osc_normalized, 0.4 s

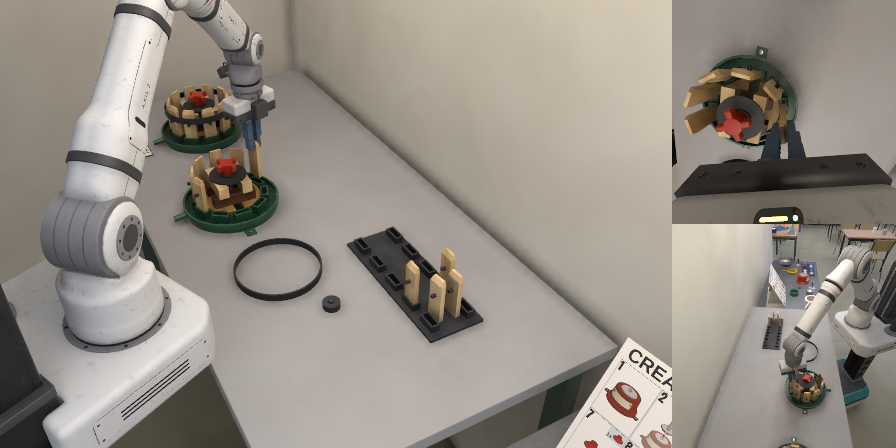R 598 233 135, 0 0 -100, 100 -9 -1, 8. Base. Camera -313 -759 896, 62 51 -60, 62 -78 -2

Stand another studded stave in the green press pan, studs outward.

[0.000, 0.009, 0.000, -0.004, 0.001, -0.012, 0.99, 0.000, 0.000, 0.000]
